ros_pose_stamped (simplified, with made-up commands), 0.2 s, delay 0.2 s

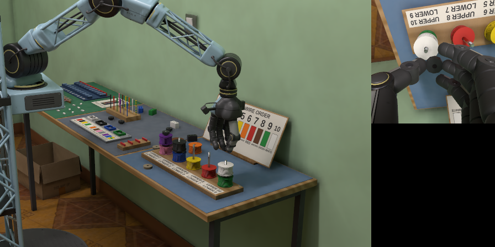R 598 -620 164, 0 0 -100, 6 100 0, 24, tips 0 -22 175, 30 16 176, 0 25 178, -30 17 177. Base. Camera -384 -2140 821, 45 84 -31, 88 -47 1
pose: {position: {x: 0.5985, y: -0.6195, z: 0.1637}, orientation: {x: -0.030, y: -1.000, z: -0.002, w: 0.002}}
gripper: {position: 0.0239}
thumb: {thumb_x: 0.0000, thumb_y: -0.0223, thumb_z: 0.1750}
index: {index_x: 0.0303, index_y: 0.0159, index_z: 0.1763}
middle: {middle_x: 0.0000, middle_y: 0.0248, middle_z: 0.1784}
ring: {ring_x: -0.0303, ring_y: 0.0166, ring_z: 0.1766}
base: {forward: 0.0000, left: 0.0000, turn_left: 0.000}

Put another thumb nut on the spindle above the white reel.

pose: {position: {x: 0.6067, y: -0.6292, z: 0.1604}, orientation: {x: 0.103, y: -0.995, z: 0.004, w: -0.001}}
gripper: {position: 0.0090}
thumb: {thumb_x: 0.0000, thumb_y: -0.0173, thumb_z: 0.1727}
index: {index_x: 0.0303, index_y: 0.0161, index_z: 0.1763}
middle: {middle_x: 0.0000, middle_y: 0.0148, middle_z: 0.1753}
ring: {ring_x: -0.0303, ring_y: 0.0171, ring_z: 0.1767}
base: {forward: 0.0001, left: 0.0000, turn_left: 0.000}
